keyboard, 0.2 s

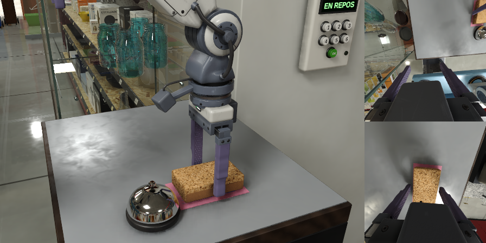R 44 341 514, 0 100 0, 38 0 -92, 76. L -250 81 749, 0 100 0, 39 0 -92, 80. Camera 370, 0 42 91, 100 0 0

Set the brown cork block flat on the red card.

R> a1 r26
